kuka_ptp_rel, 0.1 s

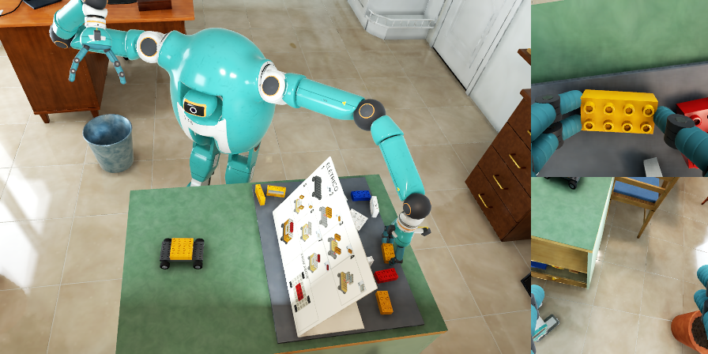R joints 45 84 33 141 -68 101 -69, 306 -260 1193, 57 29 -77, 68 -69 25, 126, tips 0 -75 146, 12 74 147, -12 74 147. L joints 49 103 -77 53 -52 67 -21, 290 763 889, 1 0 -100, 93 37 1, 58, tips 0 37 145, 12 -38 147, -12 -38 147. Torso joints 466. Base. Camera 1080 588 1964, -63 -21 -75, -40 91 8

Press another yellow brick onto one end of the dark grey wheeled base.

L: PTP_REL {A1 0.03, A2 0.03, A3 0.03, A4 -0.01, A5 -0.03, A6 0.07, A7 0.01}
L: GRIP(42.3)
